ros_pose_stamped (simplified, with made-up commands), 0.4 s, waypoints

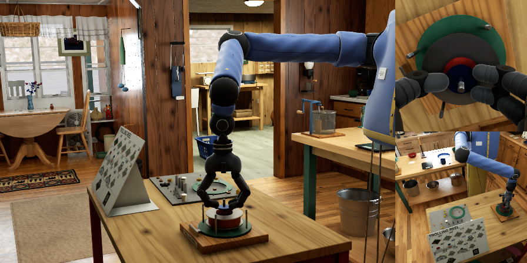R 760 108 935, -1 1 -100, -99 17 1, 28, tips 0 -27 158, 15 23 160, -15 24 160. Base. Camera 1013 1394 1396, -13 -98 -17, -99 14 -3
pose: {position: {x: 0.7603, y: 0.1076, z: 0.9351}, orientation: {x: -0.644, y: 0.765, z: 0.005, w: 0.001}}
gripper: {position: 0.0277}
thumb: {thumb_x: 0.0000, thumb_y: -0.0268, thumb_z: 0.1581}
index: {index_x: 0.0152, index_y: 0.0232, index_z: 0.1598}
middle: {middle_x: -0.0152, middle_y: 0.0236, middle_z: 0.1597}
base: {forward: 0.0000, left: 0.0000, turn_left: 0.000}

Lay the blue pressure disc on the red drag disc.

pose: {position: {x: 0.7595, y: 0.1076, z: 0.9250}, orientation: {x: -0.644, y: 0.765, z: 0.004, w: 0.001}}
gripper: {position: 0.0131}
thumb: {thumb_x: 0.0000, thumb_y: -0.0246, thumb_z: 0.1569}
index: {index_x: 0.0152, index_y: 0.0211, index_z: 0.1590}
middle: {middle_x: -0.0152, middle_y: 0.0215, middle_z: 0.1590}
